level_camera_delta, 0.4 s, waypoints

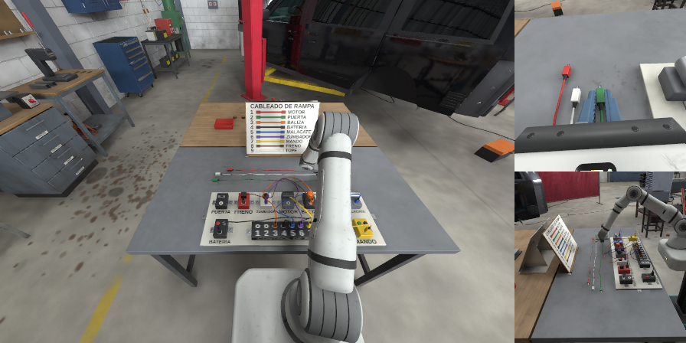R 426 682 623, 83 56 7, 8 0 -100, 13. Base. Head 0 46. Camera 1561, 0 72 70, 100 0 0

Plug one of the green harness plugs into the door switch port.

R441397490504550524487 B500500500
